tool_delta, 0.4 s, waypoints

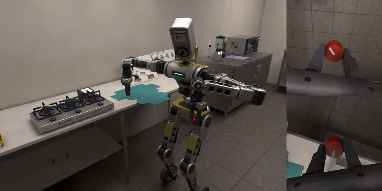R -130 533 1392, 0 100 0, -25 0 -97, 35. L 264 532 938, 0 100 0, 52 0 -85, 35. Base. Camera 702, -1 37 93, 100 3 0

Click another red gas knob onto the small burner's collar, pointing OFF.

R500500500500500500465 L500500500500500500490 B585500502
